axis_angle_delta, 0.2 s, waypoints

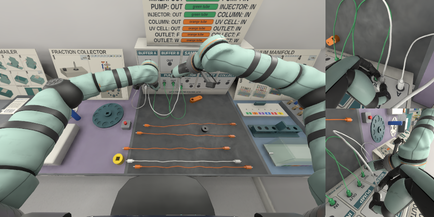R 542 -78 1098, 70 -17 -70, 6 98 -19, 4, tips 15 27 90, 15 49 92, 5 38 52. L 631 78 968, 71 49 -51, 1 72 70, 3, tips 15 -28 91, 16 -49 91, 6 -38 53. Base. Head 0 46. Camera 126 0 1389, 62 0 -79, 0 -100 0

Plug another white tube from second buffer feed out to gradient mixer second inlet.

right position: 0.4 0.9 0.0; rotation: 0.02 -0.06 1.00 2.8; gripper: 0.0; thumb: 0.1 0.8 -0.4; index: 0.1 -0.7 -0.4; middle: 0.0 0.0 0.0
left position: 1.8 0.0 -0.7; rotation: -0.13 -0.96 -0.23 0.4; gripper: 0.0; thumb: 0.2 -1.5 -0.9; index: 0.2 1.3 -0.9; middle: 0.0 0.0 0.0
base: 0.0 0.0 0.0
